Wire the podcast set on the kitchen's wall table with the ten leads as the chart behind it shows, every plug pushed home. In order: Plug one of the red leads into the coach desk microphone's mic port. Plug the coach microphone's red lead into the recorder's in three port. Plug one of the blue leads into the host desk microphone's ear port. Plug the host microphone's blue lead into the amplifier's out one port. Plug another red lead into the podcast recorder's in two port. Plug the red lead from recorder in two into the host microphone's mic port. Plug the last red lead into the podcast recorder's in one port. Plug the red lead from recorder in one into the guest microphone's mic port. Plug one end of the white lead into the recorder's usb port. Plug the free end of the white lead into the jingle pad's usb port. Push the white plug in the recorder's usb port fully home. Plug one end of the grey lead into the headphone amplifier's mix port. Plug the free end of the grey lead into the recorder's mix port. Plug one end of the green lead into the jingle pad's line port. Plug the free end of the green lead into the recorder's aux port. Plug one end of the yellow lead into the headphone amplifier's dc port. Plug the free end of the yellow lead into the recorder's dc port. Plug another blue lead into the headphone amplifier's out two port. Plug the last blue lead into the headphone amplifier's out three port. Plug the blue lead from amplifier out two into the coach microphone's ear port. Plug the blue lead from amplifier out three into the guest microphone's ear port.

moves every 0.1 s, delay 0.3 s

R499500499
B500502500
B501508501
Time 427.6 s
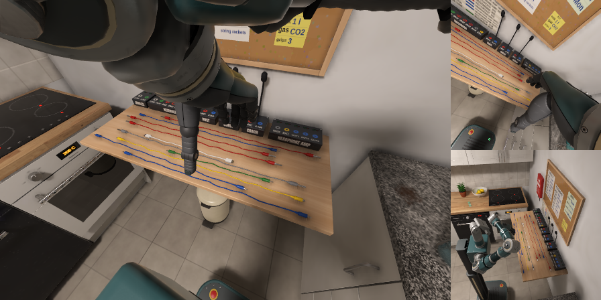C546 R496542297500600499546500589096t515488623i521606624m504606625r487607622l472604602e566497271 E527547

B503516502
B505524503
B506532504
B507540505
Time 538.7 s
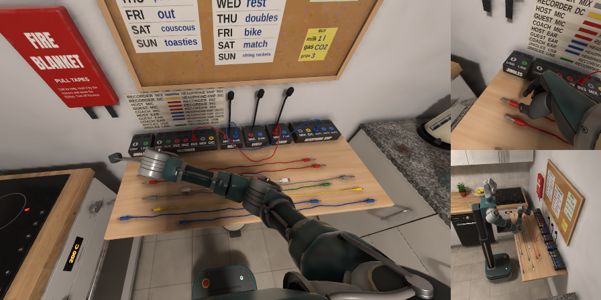C551 R423639338458591496489500599007t515531624i515563625m507543574r490540566l479539560e526610299 E493552

R497514498e500496504
R500509499500500501500e501496504
R501506500e502495504
hold
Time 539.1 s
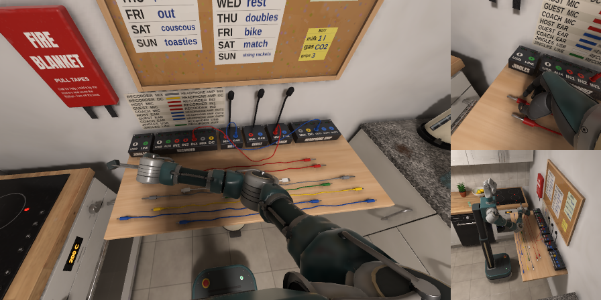C551 R419646337458591496489500599007t515531624i515563625m507543574r490540566l479539560e525607301 E493552

hold
hold
R500500499e500496503
R500499499e501493506
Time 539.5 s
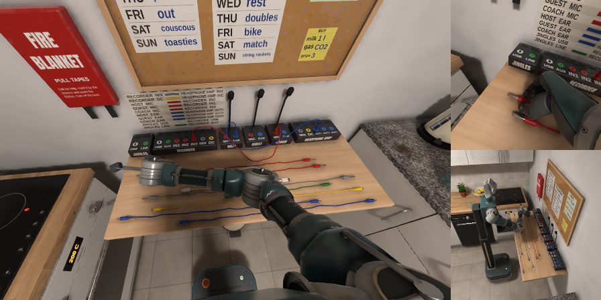C551 R419648337457590495489500599007t515531624i515563625m507543574r490540566l479539560e525606302 E493552

R501499499e501493507
R501500499e501494505
Re501496503
Rt500499500
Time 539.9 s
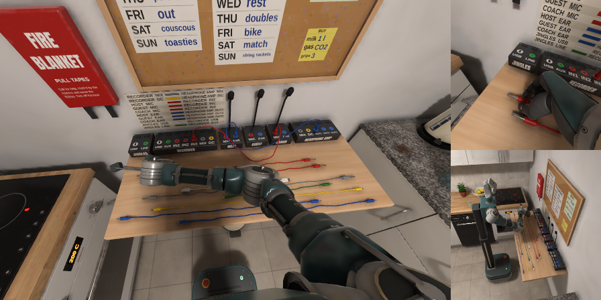C551 R419648337458590495489500599007t515531624i515563625m507543574r490540566l479539560e526604303 E493552

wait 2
Rt500504500i501496500
hold
Ri501495500
Rt499504500i500495500
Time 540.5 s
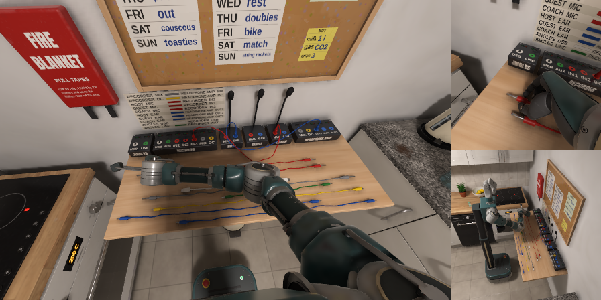C551 R419648337458590495489500599007t515531624i515563625m507543574r490540566l479539560e526603304 E493552

Rt500502499i500497499
Rt500507498i501493497m500500498r500500498l500500498
Rt501511496i502490495m500500497r500500497l500500497
Ri502490497l501500497
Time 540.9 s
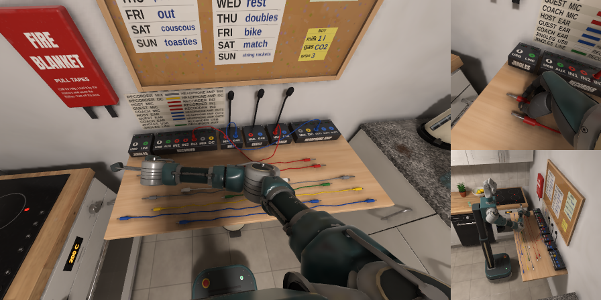C551 R419648337458590495489500599003t515534625i516559626m507544574r490540566l479539560e526603304 E493552

Rm500500497r500500497l501500497
R500500499t500507498i500494498m500500497r500500497
Rt500503500i500496499m500500497l500500498
Rt500503499m500500497r500501498l500501498
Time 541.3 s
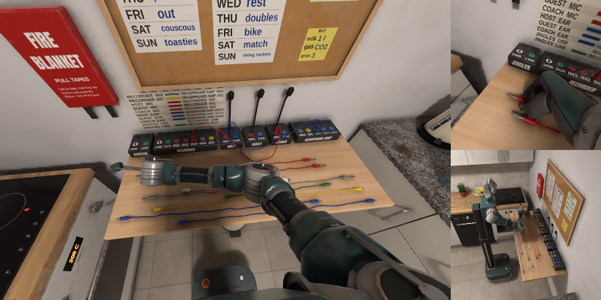C551 R419648337458590495489500599001t515535624i516558625m507544571r490540563l479539557e526603304 E493552

Rm500500497
R500500499r499501499l500501499
R500498499
R500495499
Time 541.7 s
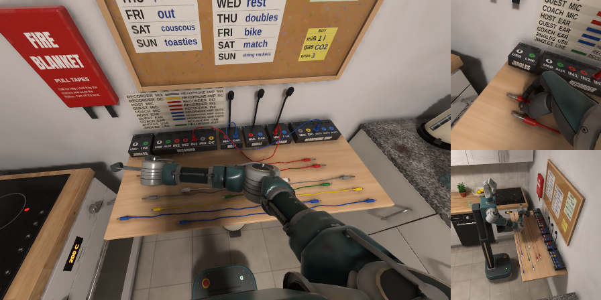C551 R419648337458590495489500599002t515534624i516559625m507544568r491540560l479540554e526603304 E493552

R500492500
R500487502501502500500
R501481506502504500500e498490507
R501475511503506500500e497479514
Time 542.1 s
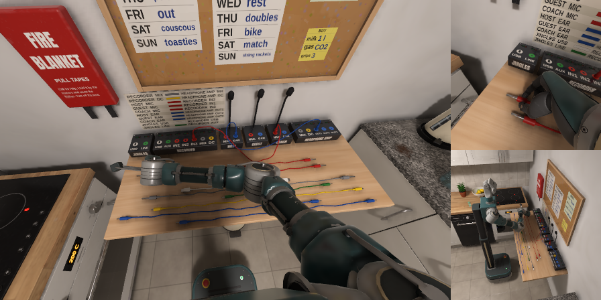C551 R420647337458590495489500599002t515534624i516559625m507544566r490541559l479540554e526603305 E493552

R502471517504507499500e495468520
R503473521505509499500e494470517
R504479526505509499500e493479510
R505487530505509500500e493489504
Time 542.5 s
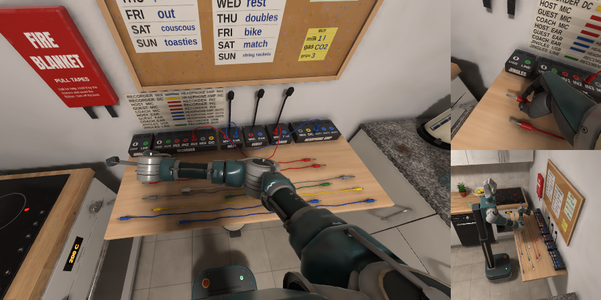C551 R420639341458591501495497600002t515534624i516559625m507544566r490541559l479540554e525595309 E493552

R506494534505510500500e492493502
R506500533505509499500
R505504529504508499500
R503506520503505500500
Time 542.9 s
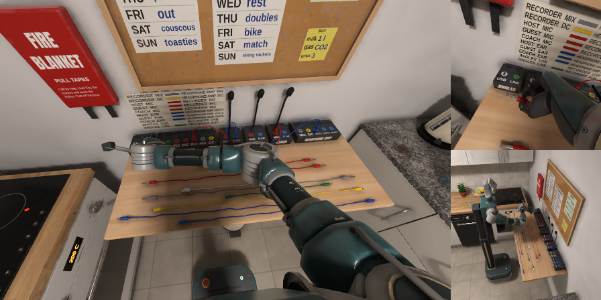C551 R422632353459590512508490599002t515534624i516559625m507544566r490541559l479540554e522589312 E493552

R502507510502503500500
R501506503
hold
hold
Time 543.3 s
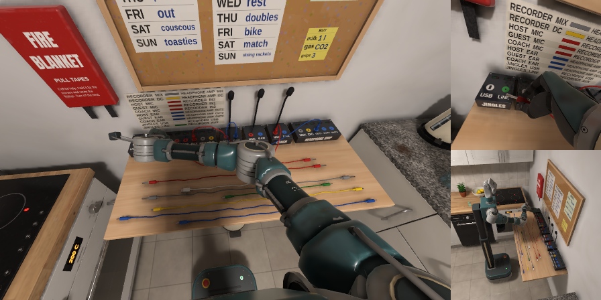C551 R424634364461590520517485597002t515534624i516559625m507544566r490541559l479540554e520589311 E493552

hold
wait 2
R501503499500501501500t501503500i500497499m500500501
R502507499501502501500r500501501l500500501
R502508499
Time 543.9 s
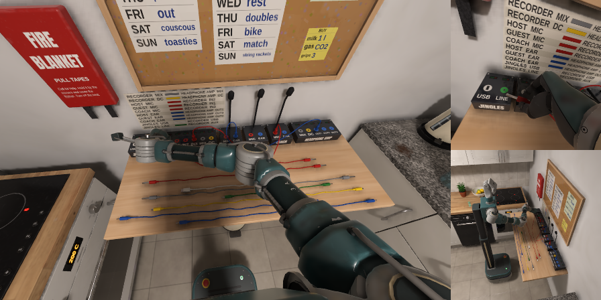C551 R424635365462590521518485597002t515534624i516559625m507544566r490541559l479540554e519589311 E493552

R501506499t501505499i501496499
R500505499500500501500
R500505499500500502500t500504499m499500501
R502505499501499507500i500496499
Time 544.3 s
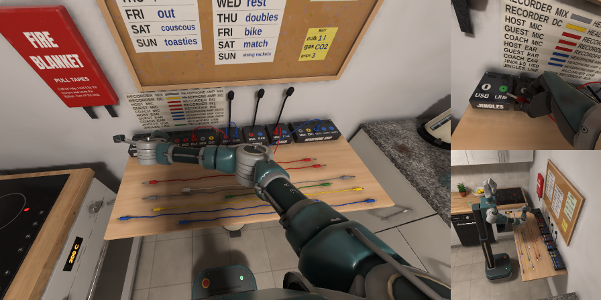C551 R425637365461589523520484597003t516534625i516559625m507544567r490542560l478540555e519591310 E493552

R503505500503498512500e519510499
R503505500503497516500m500500501r500499501l501500501e523513498
R503505499503497517500t499503499e522515495
R503505499503497516500i500497499m500500501e520516493
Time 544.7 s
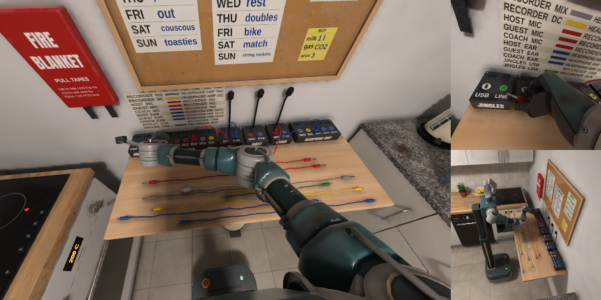C551 R425638365455586523520484597002t516534624i516559626m506544568r490542560l478540555e523593310 E493552

R502505499503498513500m500500501e515514493
R502504499502499508500
hold
R500502499
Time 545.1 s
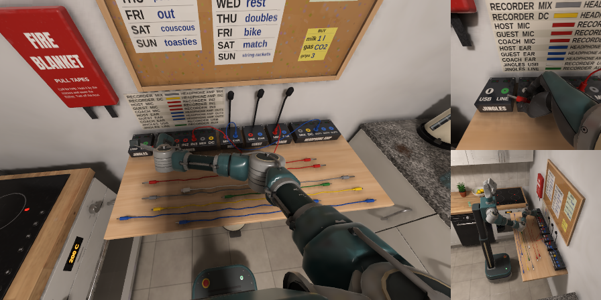C551 R425639365436573525519484597003t516534624i516559625m506544569r490541561l479540556e531599308 E493552

hold
Rt499505499i501495499m500500501r500500501l500499501
R500500499t499510497i502490497m500500499r500501500l500499500
R500497499t500516495i503484495m500500498r500501498l500500498
R500492498t500517494i503483493m500500497
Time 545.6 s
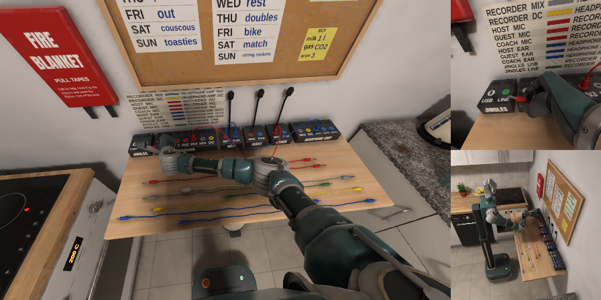C551 R425639365432569525520484597003t516534624i516559625m506544569r490541562l479540556e532600308 E493552

R500487496501500500500t500512496i501488496m500500497r500500497l501501498
R501482493502499499500t500508498i500493498m500500497r500501497l501501498
R503481490502497497500t501508498m500500497l500501498
R505483490504495492500m500501498e508485510
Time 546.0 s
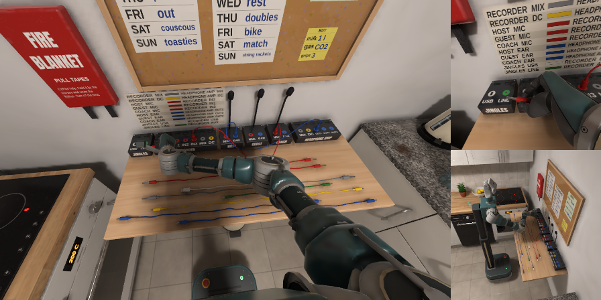C551 R425637365433570525520484597001t515535624i517558625m506544567r490542560l478540554e532600308 E493552

R507486491505493489500
R507488493507491486500
R508490494507490485500
R509490494507490485500
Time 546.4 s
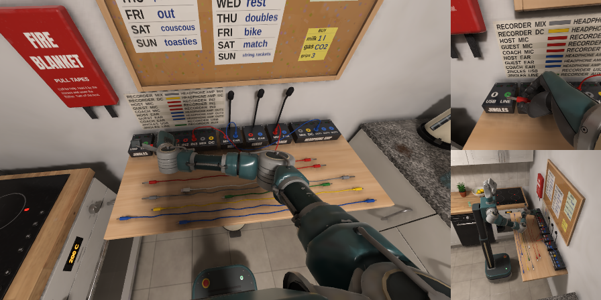C551 R427631361437573525514478597002t515534624i516559626m506544564r490542557l478541552e535597310 E493552

R508490494507490485500e508477511
R508490494508490485500e506476511
R508490494508490485500
R509492494507490484500
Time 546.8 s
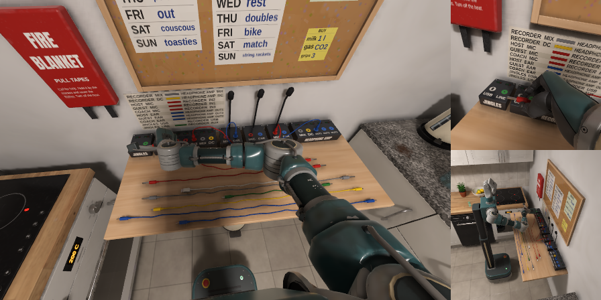C551 R431626359451583525493467594002t515534624i516559626m506545564r490542557l478541552e540587315 E493552

R510494496507490484500
R510497498507490485500
R511498499507490485500
R511499499507490485500e505478506
